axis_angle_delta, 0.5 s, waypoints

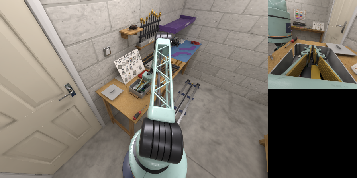R 452 -429 885, 0 98 -21, 100 0 0, 7. Base. Head -51 47. Camera 31 148 1652, 43 -53 -73, -77 -63 0

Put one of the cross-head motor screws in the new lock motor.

position: 0.0 0.0 0.0; rotation: 0.23 0.83 0.51 0.6; gripper: 2.2
base: 0.0 0.1 0.0
